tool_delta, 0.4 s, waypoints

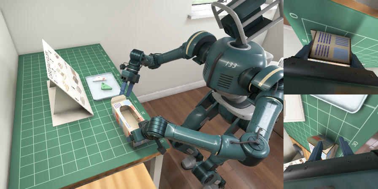R -73 636 838, -29 82 -49, 49 57 66, 49. L 6 666 585, -28 80 54, -89 0 -46, 90. Base. Camera 698, 2 60 80, 100 -3 0

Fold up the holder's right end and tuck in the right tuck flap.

R495460516498506508500 L500500501500502500490 B500500500
